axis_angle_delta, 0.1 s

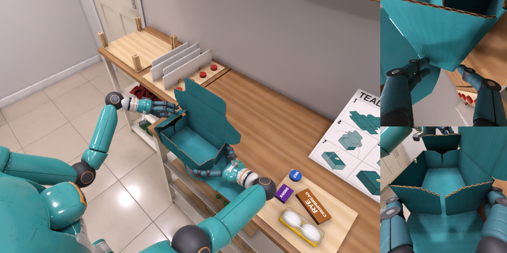R 609 -100 902, 0 95 -30, 100 0 0, 126, tips 0 -84 140, 12 79 142, -12 81 142. L 632 146 956, 71 -59 -39, -1 54 -84, 54, tips 0 36 145, 12 -35 147, -12 -35 147. Base. Camera 247 -405 1646, 43 49 -76, 72 -69 -4

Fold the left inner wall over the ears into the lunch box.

right position: 0.0 0.1 0.0; thumb: 0.0 0.2 0.1; index: 0.0 -0.3 0.1; middle: 0.0 0.0 0.0
left position: 0.0 -2.4 -0.7; rotation: 1.00 0.00 0.01 3.3; gripper: 5.4; thumb: 0.0 -0.1 0.0; index: 0.0 -0.1 0.0; middle: 0.0 0.0 0.0
base: 0.0 0.0 0.0
